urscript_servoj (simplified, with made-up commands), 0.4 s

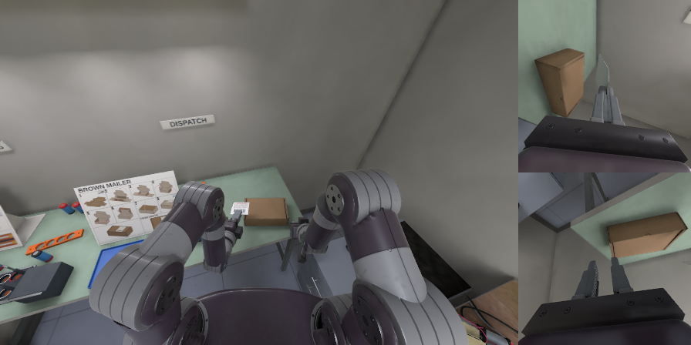R joints -8 0 53 125 9 -40 -1, 400 -162 181, 66 -1 -75, 0 100 -1, 25. L joints -16 14 69 110 4 -88 -86, 438 93 204, 95 -21 -25, 25 0 97, 0. Torso joints 788. Base. Camera 24 0 848, 72 0 -69, 1 -100 0
right: servoj([-0.1462, 0.0002, 0.9265, 2.1759, 0.1625, -0.6900, -0.0192])
right: rq_move(186)
left: servoj([-0.2863, 0.2401, 1.1984, 1.9271, 0.0661, -1.5443, -1.5024])
left: rq_move(254)
set_torso([0.788])
set_base([0.000, 0.000, 0.0000])

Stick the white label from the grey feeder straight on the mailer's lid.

right: servoj([-0.0979, 0.0545, 0.8836, 2.0960, 0.0428, -0.5767, 0.0584])
right: rq_move(197)
left: servoj([-0.3672, 0.3051, 1.1891, 1.8400, 0.1459, -1.5266, -1.4926])
left: rq_move(255)
